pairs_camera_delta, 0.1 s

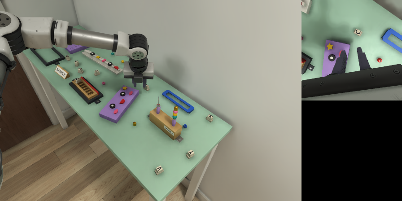R -46 -69 846, -2 46 89, 100 4 0, 28. Base. Camera 629, 1 -70 -71

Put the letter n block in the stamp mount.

position x=+65 y=+16 z=-14 rotation rx=+1.6 ry=+8.5 rz=+7.8
